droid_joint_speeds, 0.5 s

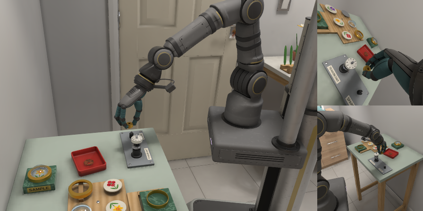R joints -35 9 -5 113 13 22 -17, 447 250 921, 1 0 -100, 80 59 0, 15, tips 13 26 104, 18 53 105, 3 53 105. Torso joints 468. Base. Camera 314 1001 1368, 6 -89 -45, -100 -8 4

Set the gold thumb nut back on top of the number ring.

[0.23, 0.07, 0.25, -0.07, 0.59, 0.22, -1.05, 1.00, 0.000, 0.000, 0.000, 0.000, 0.000, 0.000, 0.000, 0.000, 0.000, 0.000, 0.000, 0.000, 0.000]
